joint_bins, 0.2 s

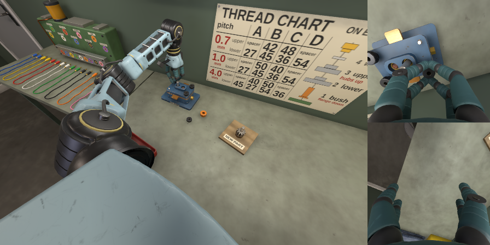R joints 168 50 -147 116 -47 87 172, 376 -249 269, -1 0 -100, 66 75 -1, 112, tips 19 -66 131, 19 66 131, -19 66 131, -19 -66 131. L joints 51 62 -30 68 -116 105 84, 490 531 85, 0 0 -100, -1 100 0, 0, tips 19 5 131, 19 -6 130, -19 -6 131, -19 5 131. Torso joints 682. Base. Head 47 52. Camera 104 56 514, 42 44 -79, 73 -68 0

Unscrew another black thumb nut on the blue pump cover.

128 128 128 128 128 128 128 255 128 128 128 128 128 128 128 128 128 128 128 128 126 125 135 127 122 131 216 0 128 128 128 128 128 128 128 128 128 128 128 128 128 128 128 128 128 128
